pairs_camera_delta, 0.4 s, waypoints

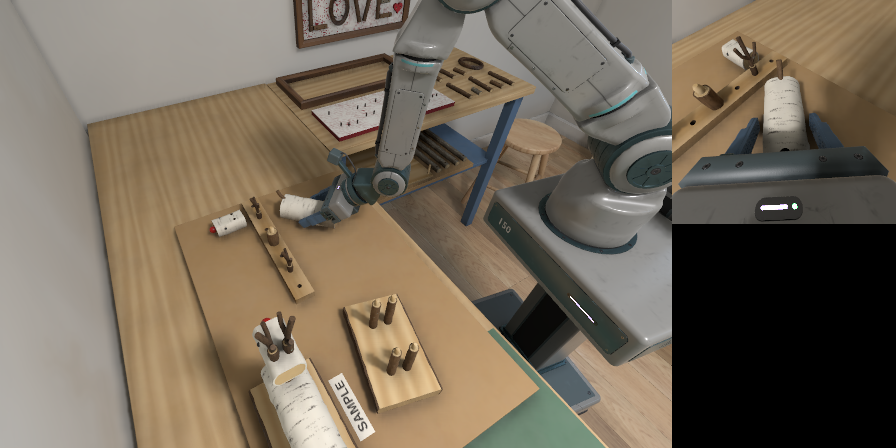R -58 -32 827, -75 29 60, 27 -70 67, 72. Camera 619, 1 -69 -72

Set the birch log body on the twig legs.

position x=+1 y=+1 z=+1 grip=-40
